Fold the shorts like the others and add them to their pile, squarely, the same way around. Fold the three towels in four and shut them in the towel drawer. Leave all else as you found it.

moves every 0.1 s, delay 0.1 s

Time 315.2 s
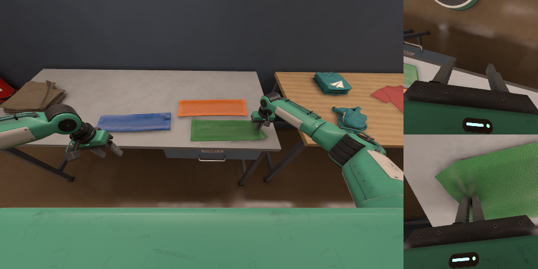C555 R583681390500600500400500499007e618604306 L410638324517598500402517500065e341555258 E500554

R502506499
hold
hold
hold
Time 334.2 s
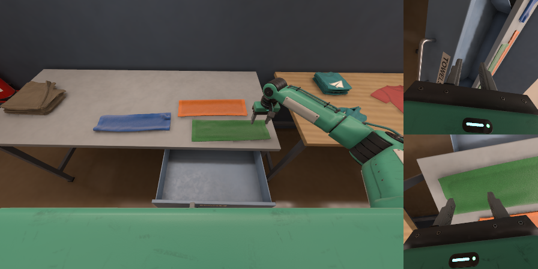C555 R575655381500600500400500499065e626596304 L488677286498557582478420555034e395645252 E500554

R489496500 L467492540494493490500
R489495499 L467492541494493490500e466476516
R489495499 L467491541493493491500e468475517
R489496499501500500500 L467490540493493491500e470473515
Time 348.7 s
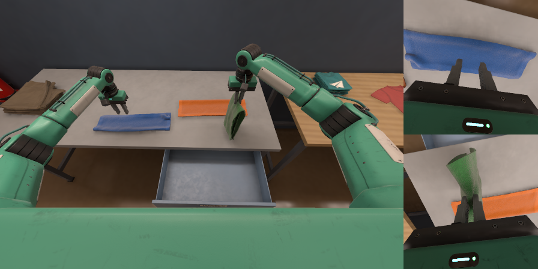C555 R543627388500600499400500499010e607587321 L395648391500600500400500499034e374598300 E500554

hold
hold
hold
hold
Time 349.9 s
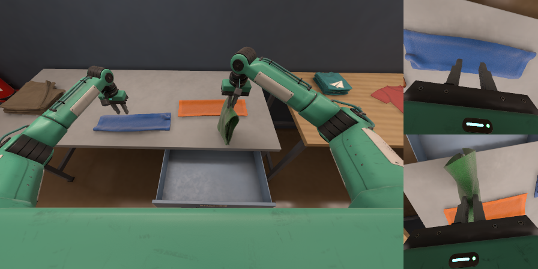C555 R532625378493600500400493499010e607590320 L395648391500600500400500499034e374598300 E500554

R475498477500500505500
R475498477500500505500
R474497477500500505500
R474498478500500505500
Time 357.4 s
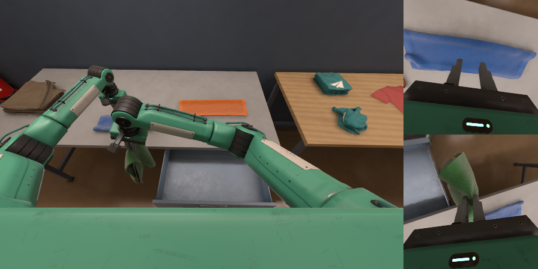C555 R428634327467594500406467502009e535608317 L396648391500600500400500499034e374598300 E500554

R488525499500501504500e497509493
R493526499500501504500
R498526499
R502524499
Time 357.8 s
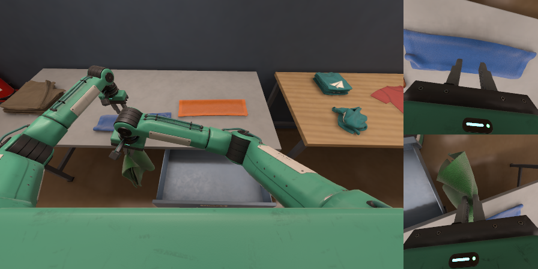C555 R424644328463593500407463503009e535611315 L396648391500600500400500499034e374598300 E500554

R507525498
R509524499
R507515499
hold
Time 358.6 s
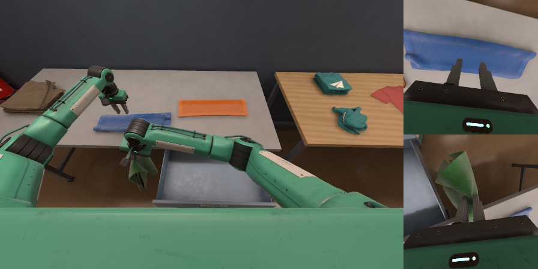C555 R427655327463593500407463503009e538617312 L395648391500600500400500499034e374598300 E500554

hold
hold
hold
hold
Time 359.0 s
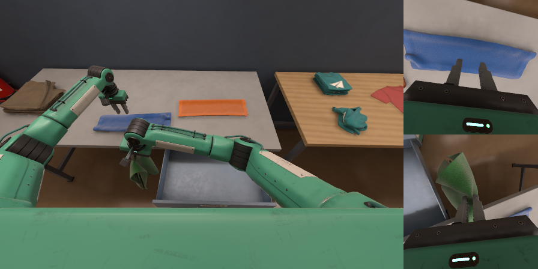C555 R427655327463593500407463503009e538617312 L395648391500600500400500499034e374598300 E500554

hold
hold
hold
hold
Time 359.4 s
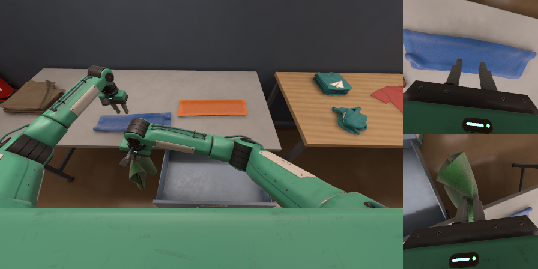C555 R427655327463593500407463503009e538617312 L395648391500600500400500499034e374598300 E500554

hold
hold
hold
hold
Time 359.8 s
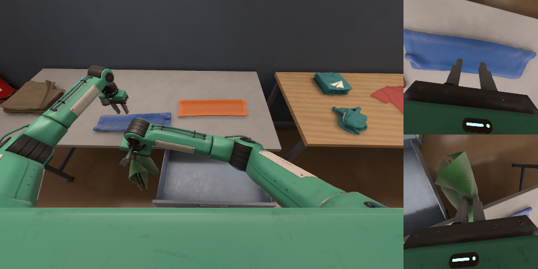C555 R427655327463593500407463503009e538617312 L395648391500600500400500499034e374598300 E500554

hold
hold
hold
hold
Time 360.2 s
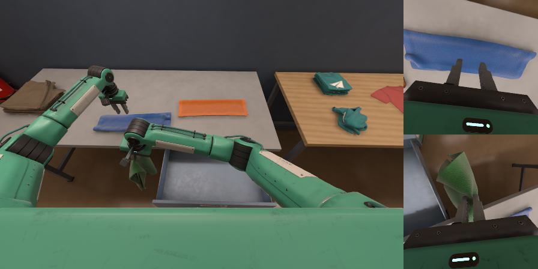C555 R427655327463593500407463503009e538617312 L395648391500600500400500499034e374598300 E500554

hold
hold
R506509499500500499500
R511519499501499497500
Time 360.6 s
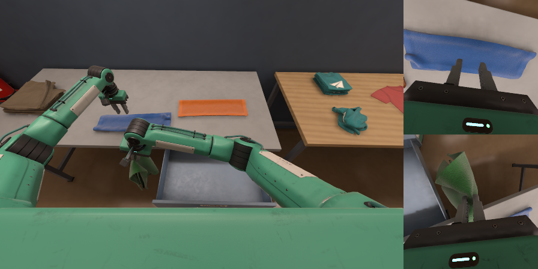C555 R427657327463593500407463503009e539617311 L396648391500600500400500499034e374598300 E500554

R514522499501499497500
R515519500500500497500
R517517500e510504500
R518515499500500499500e514504500
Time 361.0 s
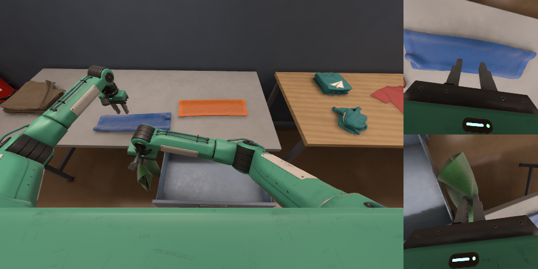C555 R432665328467594500406467502009e541620310 L395648391500600500400500499034e374598300 E500554

R519513499e518507498
R520512498500500502500e521509497
R522511499500500503500
R523510499500500503500
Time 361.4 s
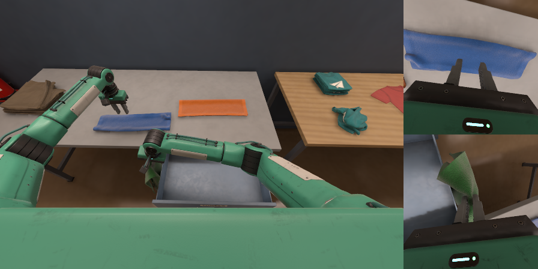C555 R442672328465594500406465502009e552624309 L395648391500600500400500499034e374598300 E500554

R523510499500500503500
R522510499500500504500
R522510499500500506500
R521509499500500508500
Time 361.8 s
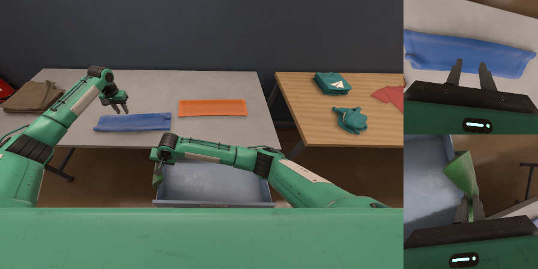C555 R451677327460591500409460502009e564628306 L395648391500600500400500499034e374598300 E500554

R521508500500500510500
R521509499500500510500
R521509499500500510500e531506488
R521509499500500509500
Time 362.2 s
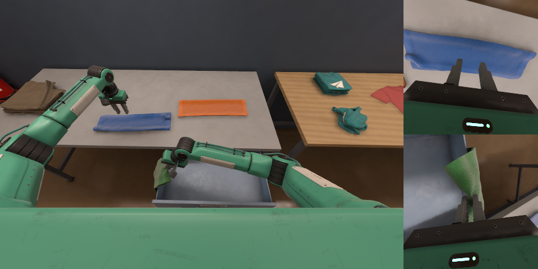C555 R458680328449586500414449502009e574631302 L395648391500600500400500499034e374598300 E500554

R521509499500500509500
R520510498500500509500
R520510499500500508500
R521511499500500507500
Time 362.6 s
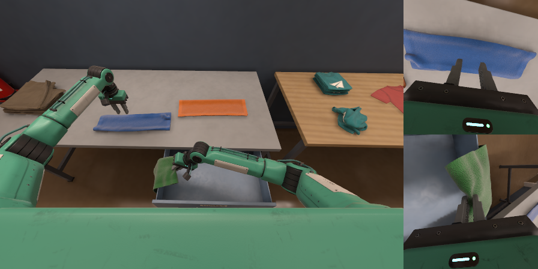C555 R468685328437578500422437501009e589634295 L395648391500600500400500499034e374598300 E500554

R521511499500500506500
R521511499500500506500
R520511499500500506500
R520512498500500506500
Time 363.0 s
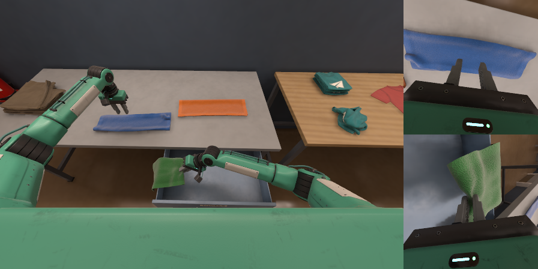C555 R475690328431573500427431501009e596634291 L395648391500600500400500499034e374598300 E500554

R520512499500501506500e516498492
R519512499500501506500
R512508499
hold
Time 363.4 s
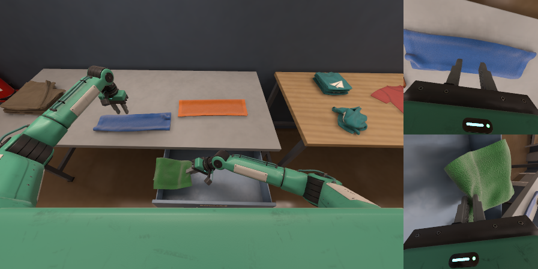C555 R483696328426567500433426502009e604634286 L395648391500600500400500499034e374598300 E500554

hold
hold
hold
hold
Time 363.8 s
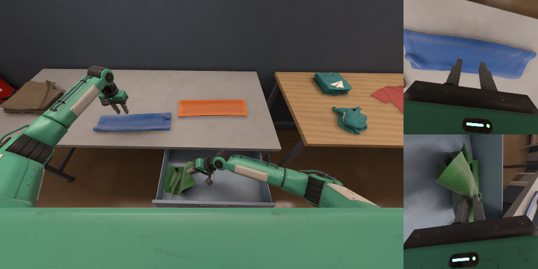C555 R483695328426567500433426502009e604634286 L395648391500600500400500499034e374598300 E500554

hold
hold
hold
hold
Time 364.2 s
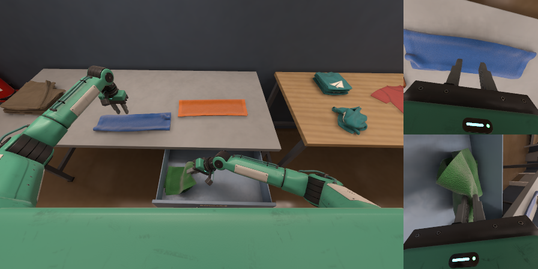C555 R483695328426567500433426502009e604634286 L395648391500600500400500499034e374598300 E500554

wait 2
R501499499
R502500499
R504501499500500501500
R505502499
R505503499
R505503499
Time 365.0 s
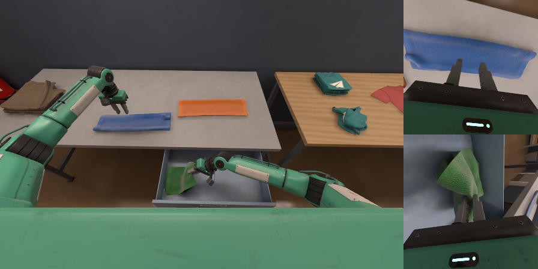C555 R485696328425567500433425502009e604634285 L395648391500600500400500499034e374598300 E500554

R505503498
R505502498500500501500
R505502499
R505503499
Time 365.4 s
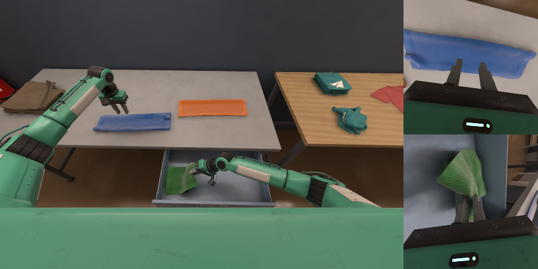C555 R486698327425566500434425502009e605634284 L395648391500600500400500499034e374598300 E500554

R505503499
R505502499
R505502499500500501500
R505503499
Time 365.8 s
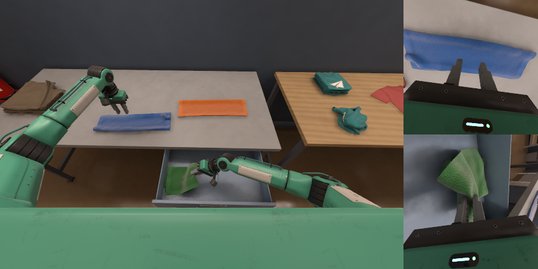C555 R489700327425566500434425502009e607634283 L395648391500600500400500499034e374598300 E500554

R505503499
R505502499
R505502499
R505503499499500501500
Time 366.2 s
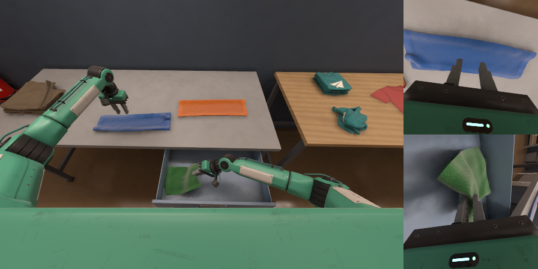C555 R491701327425566500434425502009e607634282 L395648391500600500400500499034e374598300 E500554

R505503499
R505502499
R505502499
R505503499
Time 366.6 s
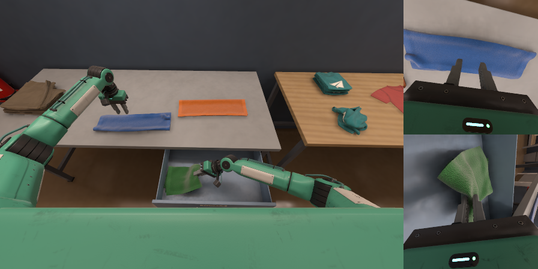C555 R492703327424565499435424502009e608634282 L395648391500600500400500499034e374598300 E500554

R505503499500500501500
R505503499
R505503499
R505502499
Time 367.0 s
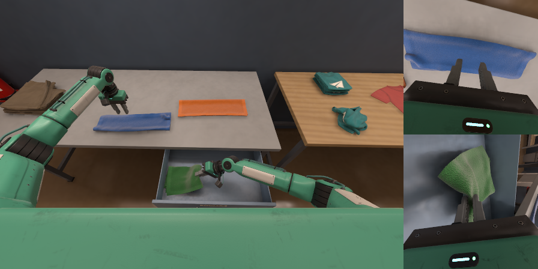C555 R494705327424565499435424502009e609634281 L395648391500600500400500499034e374598300 E500554

R505502499500500501500
R505503499
R505503499
R505502499
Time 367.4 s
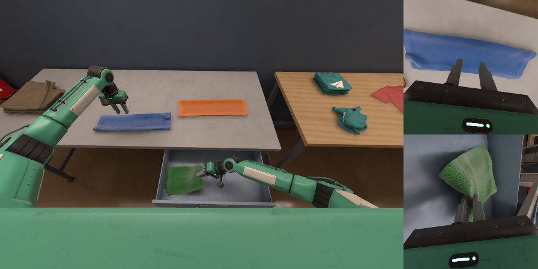C555 R496706327423564499436423502009e609634280 L395648391500600500400500499034e374598300 E500554

R505502499
R505503499500500501500
R505503499
R505503499
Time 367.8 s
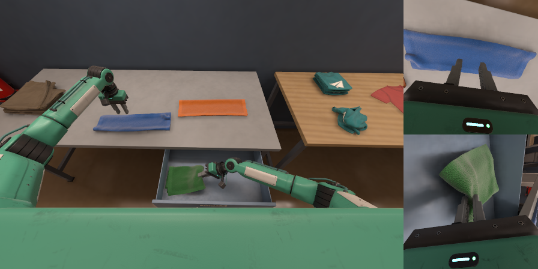C555 R498707327423564499436423502009e610634279 L395648391500600500400500499034e374598300 E500554

R504502499
R504502499500500501500
R505502499
R505503499
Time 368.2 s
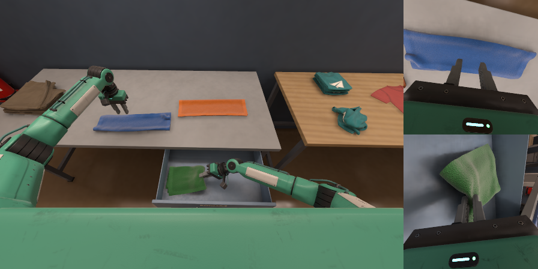C555 R500709327423563499437423502009e610635277 L395648391500600500400500499034e374598300 E500554

R505503499500500501500
R505503499
R505503499
R504502499
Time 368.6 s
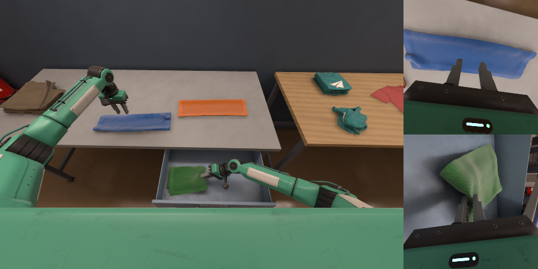C555 R502711327422563499437422502009e611635276 L395648391500600500400500499034e374598300 E500554

R504502499500500501500
R505503499
R505503499
R505503499
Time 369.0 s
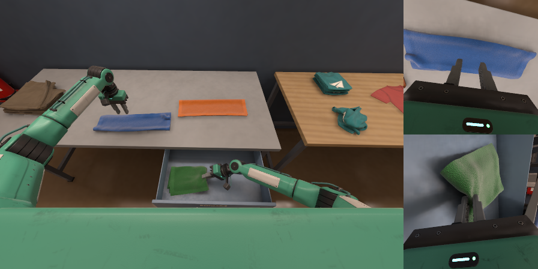C555 R504712327422562499438422502009e611636275 L395648391500600500400500499034e374598300 E500554

R505503499500500501500
R505503499
R504502499
R504502499
